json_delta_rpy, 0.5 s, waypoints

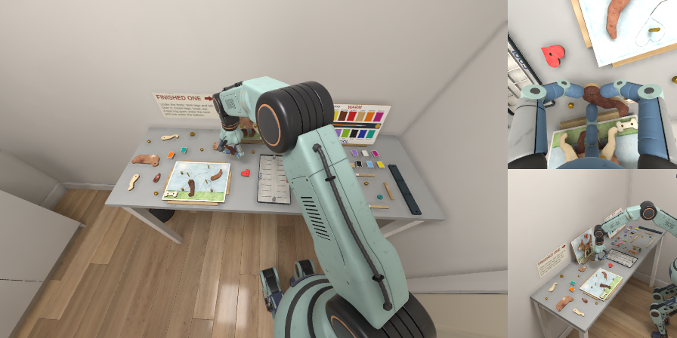R 570 176 72, 0 0 -100, 89 45 0, 27, tips 0 -22 132, 19 10 133, -19 10 133. Base. Camera 46 195 665, 57 -12 -81, -21 -98 0

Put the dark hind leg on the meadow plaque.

{"arm": {"position": {"x": -25.5, "y": 34.1, "z": 0.8}, "rotation": {"roll": 0.0, "pitch": 0.2, "yaw": 39.0}, "grip": 0.09, "thumb": {"thumb_x": 0.0, "thumb_y": 0.5, "thumb_z": -0.4}, "index": {"index_x": -3.7, "index_y": -0.9, "index_z": -1.8}, "middle": {"middle_x": 3.5, "middle_y": -1.0, "middle_z": -1.2}}}
